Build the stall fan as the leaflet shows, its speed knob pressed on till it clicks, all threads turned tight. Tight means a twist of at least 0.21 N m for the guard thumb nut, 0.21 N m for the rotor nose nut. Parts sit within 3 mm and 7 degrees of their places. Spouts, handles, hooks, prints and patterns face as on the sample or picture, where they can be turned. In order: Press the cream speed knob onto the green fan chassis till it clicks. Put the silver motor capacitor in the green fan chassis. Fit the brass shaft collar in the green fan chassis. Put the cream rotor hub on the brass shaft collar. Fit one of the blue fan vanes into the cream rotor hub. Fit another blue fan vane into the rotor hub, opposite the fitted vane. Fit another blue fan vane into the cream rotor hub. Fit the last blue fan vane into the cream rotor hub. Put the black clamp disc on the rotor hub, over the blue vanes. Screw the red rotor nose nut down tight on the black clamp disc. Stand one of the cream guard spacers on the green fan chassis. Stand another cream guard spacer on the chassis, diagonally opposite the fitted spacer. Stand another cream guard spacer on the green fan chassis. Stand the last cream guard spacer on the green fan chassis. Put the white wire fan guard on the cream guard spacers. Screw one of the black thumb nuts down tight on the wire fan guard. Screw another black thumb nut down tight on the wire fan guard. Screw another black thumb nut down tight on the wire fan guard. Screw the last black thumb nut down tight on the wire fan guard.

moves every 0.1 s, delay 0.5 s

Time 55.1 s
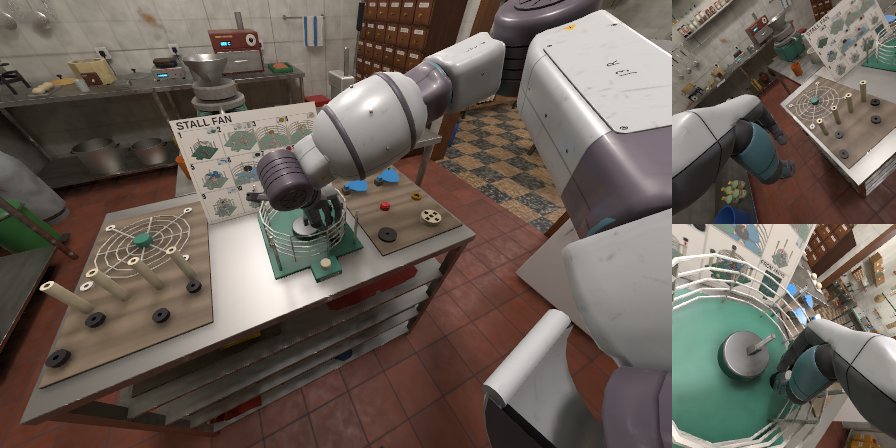C545 R495612358523597492534500594015t522539653i529572654m506577654e575511358 L344553268500600501519501402018t521469653i523416655m509446593e355539136 E467545

Rt500499500i500502500m500501500
Ri500502500m500501500
Rt500495500i500505500m500505500
Rt500495500i500508500
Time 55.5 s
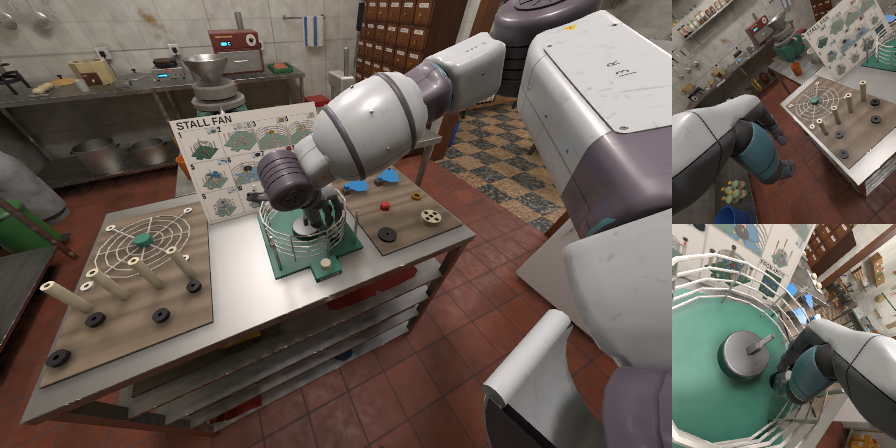C545 R495612358523597492534500594016t522539653i529573654m506578654e575511358 L344553268500600501519501402018t521469653i523416655m509446593e355539136 E467545

hold
Rt500499500
Rm500500499
hold
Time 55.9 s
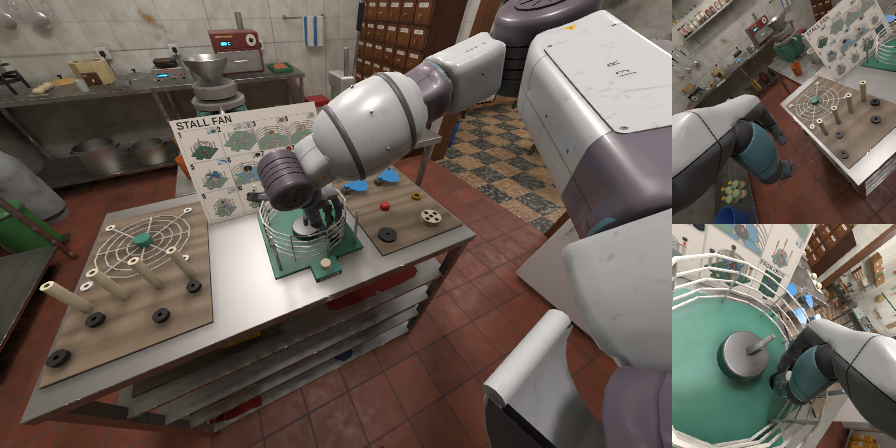C545 R495612359523597492534500594019t522537653i529574654m506579655e575511358 L344553268500600501519501402018t521469653i523416655m509446593e355539136 E467545

hold
hold
R500490500
R498480500i500501501m500500501
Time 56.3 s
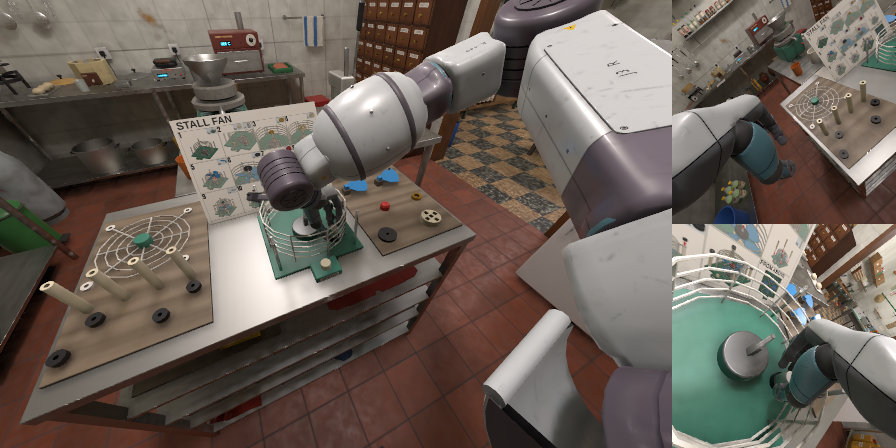C545 R495612359523597492534499594030t522532653i529582654m506583654e575511358 L344553268500600501519501402018t521469653i523416655m509446593e355539136 E467545

R492471503
R486468505e494483497
R483471506e490482497
R485478505
R490486504
R494491503
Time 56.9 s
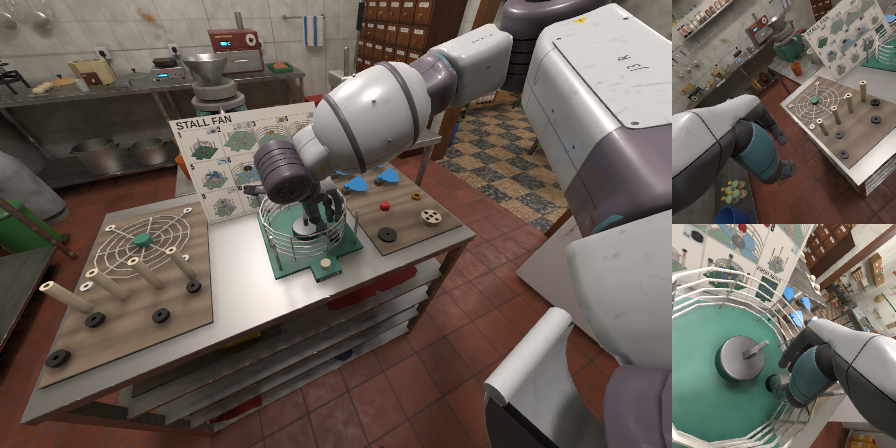C545 R494606359522597492534499594030t522533653i529583655m506584654e575509358 L344553268500600501519501402018t521469653i523416655m509446593e355539136 E467545

R497496502
R498497501
hold
hold
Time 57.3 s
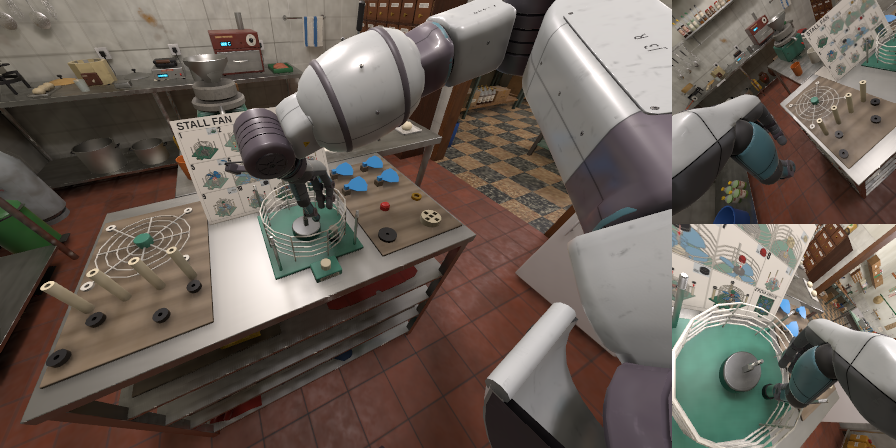C545 R488595361523597492534499594030t522533653i529583655m506584655e573503357 L344553268500600501519501402018t521469653i523416655m509446593e355539136 E467545

hold
hold
Rt499499500i500502500m500499499
Rt499489502i499513502m500490493
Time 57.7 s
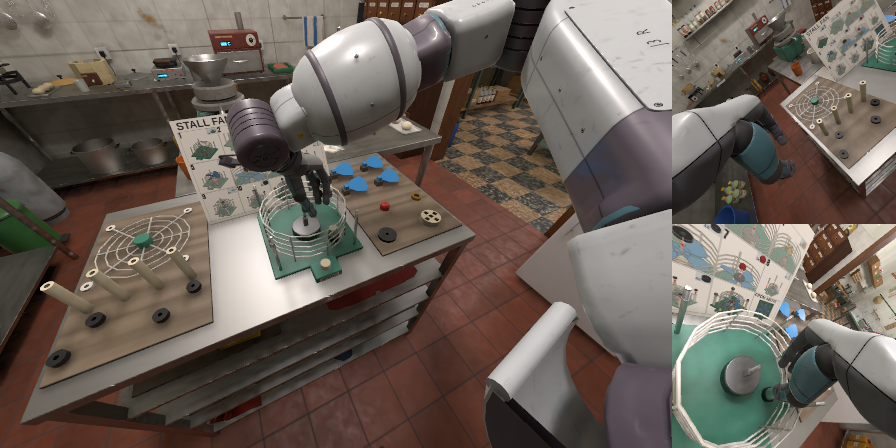C545 R486593362523597492534499594030t522533653i529583655m506584655e571501356 L344553268500600501519501402018t521469653i523416655m509446593e355539136 E467545

Rt499473503i496529502m501477473
Rt500464500i493539498m502475455
Rt501466497i494529496m503486453
Rt501478496i496517496m501494468
Rm500499486
Rt500497499m500499494
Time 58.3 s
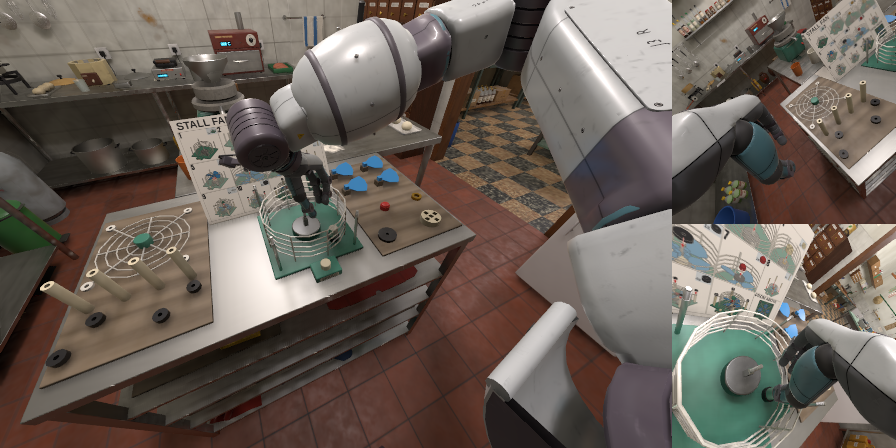C545 R486593362523597492534499594038t521526654i529592657m506576650e571501356 L344553268500600501519501402018t521469653i523416655m509446593e355539136 E467545

hold
R500494500t500503501i500497501
R500485500500500501500t500507501i500493501
R507476503500498502500t500510501i500491501
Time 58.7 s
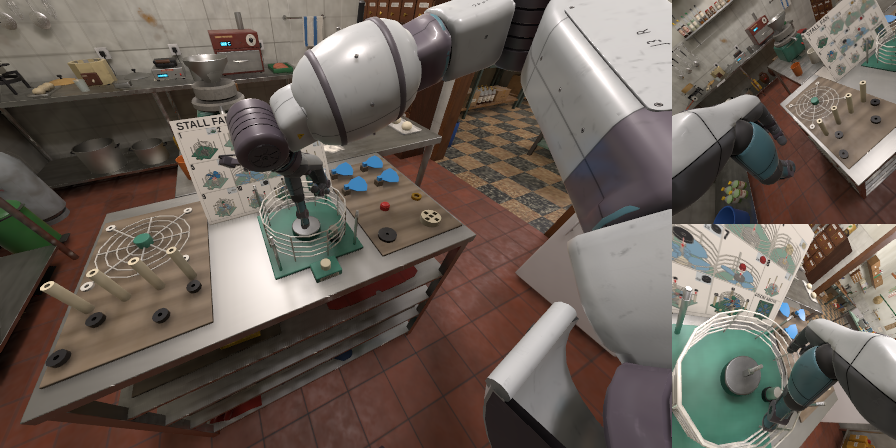C545 R486593362523597492534499594084t522488652i522629653m508555596e571501356 L344553268500600501519501402018t521469653i523416655m509446593e355539136 E467545

R519472508501497503500t500511500i500490500
R533480515501496504500t499510500i499491500e551500487
R543496521501496504500t499510500i499490500e559509485
R548509523501496503500t500510500i500490499e562528486
